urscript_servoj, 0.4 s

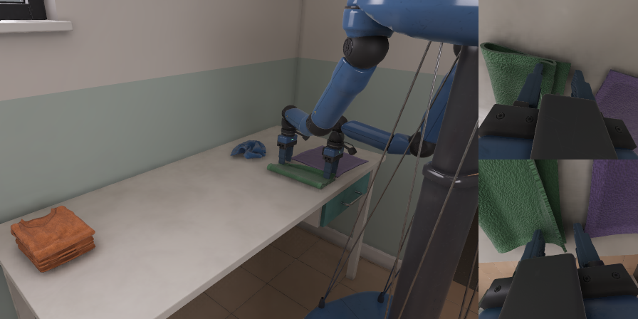R joints -33 6 93 5 -99 7, 401 18 827, -4 7 -100, 45 -89 -8, 46. L joints -11 32 54 -3 -90 38, 603 126 827, -4 6 -100, 45 -89 -8, 46. Torso joints 727. Base. Camera -706 913 1484, 84 -36 -40, -38 -92 2
servoj([-0.5835, 0.1071, 1.6298, 0.0814, -1.7294, 0.1292]) # right
rq_move(129) # right
servoj([-0.1929, 0.5666, 0.9494, -0.0565, -1.5657, 0.6632]) # left
rq_move(131) # left
set_torso([0.727])
set_base([0.000, 0.000, 0.0000])

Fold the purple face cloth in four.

servoj([-0.5883, 0.1073, 1.6539, 0.0695, -1.7545, 0.1337]) # right
servoj([-0.2062, 0.5780, 0.9359, -0.0554, -1.5603, 0.6813]) # left
set_base([0.000, 0.000, 0.0001])
